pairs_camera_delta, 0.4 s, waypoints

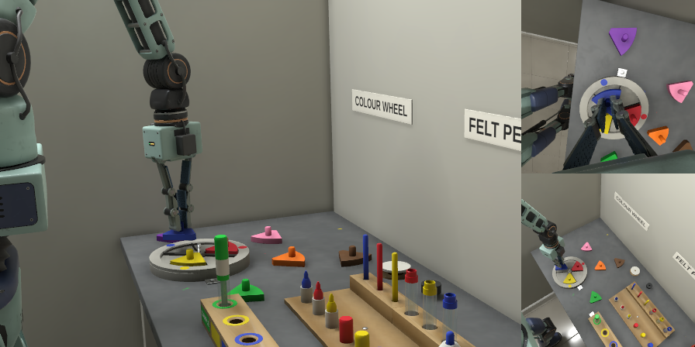R -155 86 1372, 6 98 19, 72 -17 67, 12. Base. Camera 1239, -5 -98 -20

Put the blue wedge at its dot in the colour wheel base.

position x=+1 y=+22 z=+7 rotation rx=+0.0 ry=-0.2 rz=+0.0 grip=-12 | base forward=+0 left=+0 turn_left=+0.0
